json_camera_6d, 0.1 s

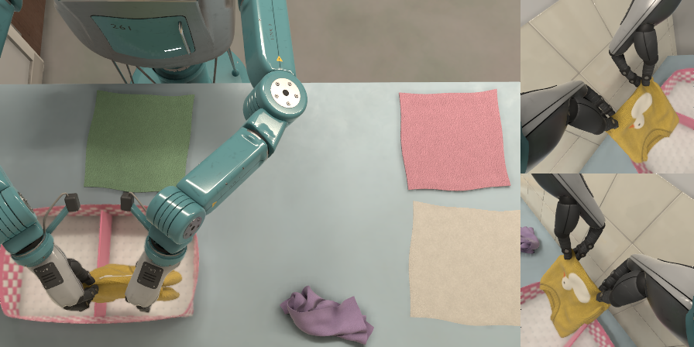R -306 203 949, 15 27 95, 33 89 -30, 0, tips 16 38 125, 20 52 126, 6 52 126. L -205 203 948, -15 27 95, 34 -89 31, 1, tips 16 -37 125, 21 -54 126, 2 -52 125. Base. Camera 2042, 0 -23 -97
{"right": {"position": [-0.306, 0.203, 0.949], "rotation": [0.931, -0.363, -0.042, 0.335, 0.892, -0.304], "gripper": 0.000, "thumb": [0.016, 0.038, 0.125], "index": [0.020, 0.052, 0.126], "middle": [0.006, 0.052, 0.126]}, "left": {"position": [-0.205, 0.203, 0.948], "rotation": [-0.929, -0.367, -0.038, 0.339, -0.889, 0.306], "gripper": 0.001, "thumb": [0.016, -0.037, 0.125], "index": [0.021, -0.054, 0.126], "middle": [0.002, -0.052, 0.125]}, "base": [0.000, 0.000, 0.000]}

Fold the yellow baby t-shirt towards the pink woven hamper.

{"right": {"position": [-0.306, 0.203, 0.949], "rotation": [0.931, -0.363, -0.042, 0.335, 0.892, -0.304], "gripper": 0.000, "thumb": [0.019, 0.072, 0.109], "index": [0.019, 0.031, 0.115], "middle": [0.005, 0.038, 0.119]}, "left": {"position": [-0.205, 0.203, 0.948], "rotation": [-0.929, -0.367, -0.038, 0.339, -0.890, 0.306], "gripper": 0.000, "thumb": [0.019, -0.071, 0.108], "index": [0.019, -0.031, 0.115], "middle": [0.005, -0.041, 0.119]}, "base": [-0.001, 0.005, 0.000]}
